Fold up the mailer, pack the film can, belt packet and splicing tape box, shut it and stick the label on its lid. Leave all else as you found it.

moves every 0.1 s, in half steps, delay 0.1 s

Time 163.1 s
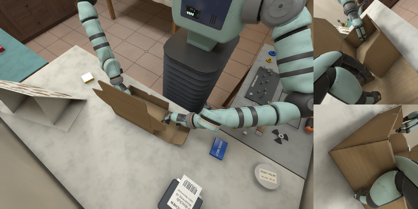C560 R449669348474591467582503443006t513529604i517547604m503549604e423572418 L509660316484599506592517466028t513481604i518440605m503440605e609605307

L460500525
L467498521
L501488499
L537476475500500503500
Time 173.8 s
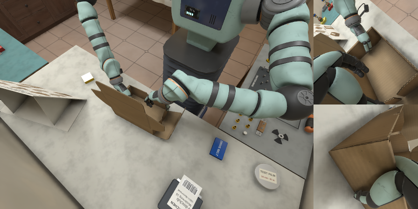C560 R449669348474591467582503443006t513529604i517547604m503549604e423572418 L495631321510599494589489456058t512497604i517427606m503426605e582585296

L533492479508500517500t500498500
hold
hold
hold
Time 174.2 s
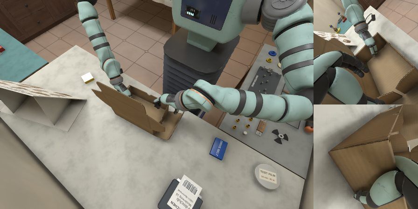C560 R449669348474591467582503443006t513529604i517547604m503549604e423572418 L502629317496600501590504456056t513495604i517427606m503426605e595587297

hold
hold
hold
L501500501
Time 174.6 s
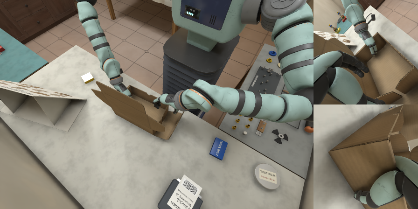C560 R449669348474591467582503443006t513529604i517547604m503549604e423572418 L502629318497600501590503456056t513495604i517427606m503426605e595587297

hold
hold
hold
L540506478508500514500
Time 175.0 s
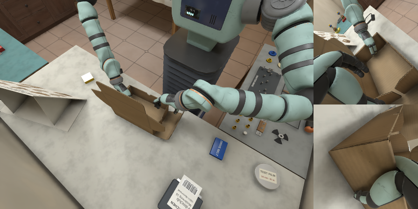C560 R449669348474591467582503443006t513529604i517547604m503549604e423572418 L502629318497600501590503456056t513495604i517427606m503426605e595587297

L582516458516500529500
L593526453518500533500
L584532455518500533500
L570538460518498533500
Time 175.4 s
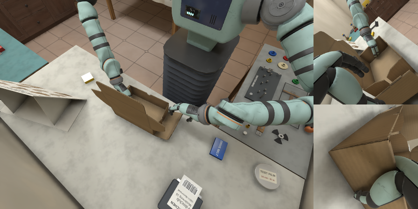C560 R449669348474591467582503443006t513529604i517547604m503549604e423572418 L518633310477597512587526457056t513495604i517427606m503426605e615592302

L556546466516498534500
L536560480515498530500
L516572493512498524500
L490564507510498519500
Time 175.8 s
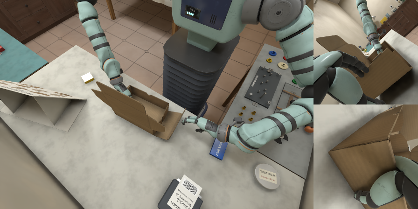C560 R449669348474591467582503443006t513529604i517547604m503549604e423572418 L527645304455586523578551463056t513495604i517427606m503426605e627604315

L468546519505500514500
L456516526503500509500
L451490527503500506500
L450480529503500506500
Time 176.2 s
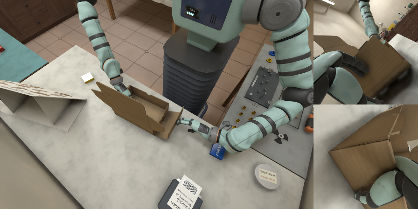C560 R449669348474591467582503443006t513529604i517547604m503549604e423572418 L520652308446580526572560466056t513495604i517427606m504426605e621616321

L447480529503500506500
L447484531503502506500
L448488530503502506500
L450494529
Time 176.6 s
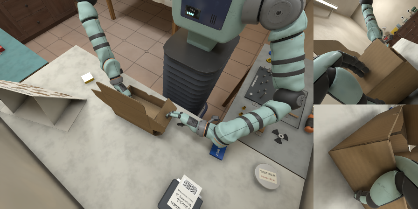C560 R449669348474591467582503443006t513529604i517547604m503549604e423572418 L509649315443577529569564466055t513495604i517427606m503426605e615619321

L451500527501500501500
L457504525
L463510522497500497500
L466512519496500493500
